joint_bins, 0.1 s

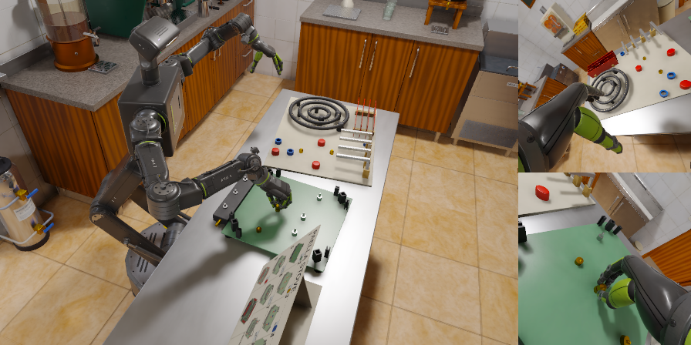R joints 86 71 -89 114 60 -62 50, 495 -310 954, 0 0 -100, 100 1 0, 8, tips 14 35 124, 24 57 125, 6 59 125, -10 43 56, -22 42 51. L joints 102 64 -63 116 82 -98 49, 437 274 1168, 0 0 -100, -100 0 0, 96, tips 15 12 123, 21 -106 124, 4 -106 125, -13 -107 122, -28 -104 102. Torso joints 411. Base. Camera 426 -1293 1948, 0 76 -65, 100 3 3

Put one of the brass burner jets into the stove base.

128 116 128 128 119 98 172 0 128 128 128 128 127 127 128 128 128 128 128 128 128 128 128 128 128 128 128 128 128 128 255 128 128 128 128 128 128 128 128 128 128 128 128 128 128 128 128 128 128 128
